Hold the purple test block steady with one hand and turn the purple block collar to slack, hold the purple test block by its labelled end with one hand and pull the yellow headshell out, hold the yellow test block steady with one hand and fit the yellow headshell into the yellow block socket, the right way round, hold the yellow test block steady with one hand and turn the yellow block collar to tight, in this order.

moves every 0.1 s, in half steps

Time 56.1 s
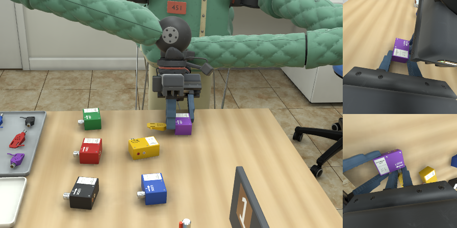C528 R504633475501595469506469405013e387553531 L511633484507550414400500492040e631586518

hold
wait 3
R501496502504500499500
R501498502515500500500
R501498502527500501500
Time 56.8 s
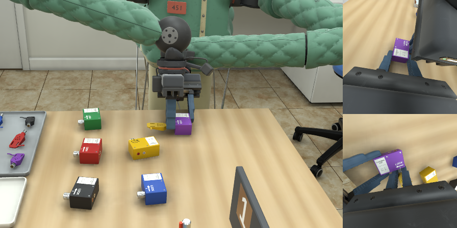C528 R504633475502596473506473404012e387553531 L511633484507550414400500493040e630586518

R502498501543502503500
R501498502559502505500
R503498503567502505500
R503498503571502504500e563542457
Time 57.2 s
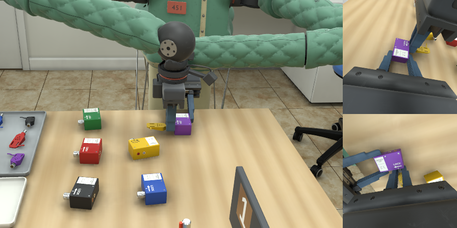C528 R504633475499599511506511401012e394557526 L511633484507550414400501493040e630586518

R503498503565500503500
R503496503553500502500
R503496503537500501500
R503496503520500501500
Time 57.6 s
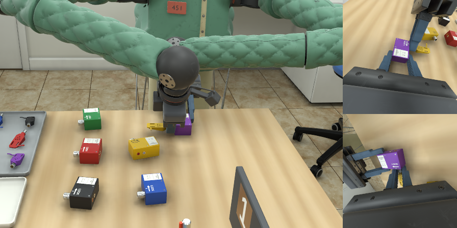C528 R504633475497589546505546411013e403563520 L511633483507550414400501492040e630586518

R501498502510500501500
R501498502
hold
hold
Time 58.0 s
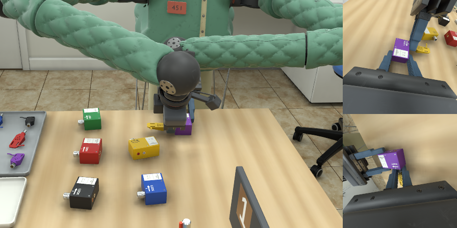C528 R504633475497586552505552415012e404564519 L511633484507550414400501492040e630586518

R502498501500502500513
hold
hold
hold
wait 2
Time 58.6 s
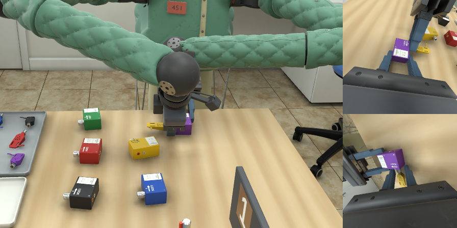C528 R504633475497586552505552415025e404565519 L511633484507550414400500493040e630586518

hold
hold
R501496502499502498500
R498494501496504493500e493506502
R494494500482508483500
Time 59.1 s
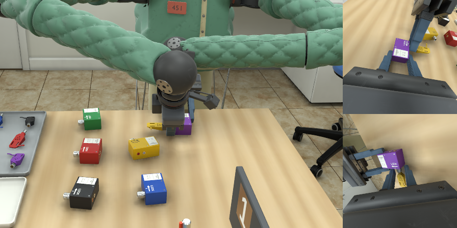C528 R504633475501587550505549413025e402564520 L511633484506550414400500493040e631586518

R487494501462512471500
R482496499446512461500
R479496501437510457500
R481496501444508454500e389534576
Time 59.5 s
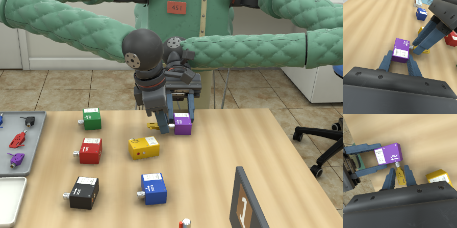C528 R501633475524595519506518402025e381566532 L511633484506550414400500493040e631586518

R485498500464506455500
R490500499484502465500
R494502500496502476500
R499498502499500487500 L504498501
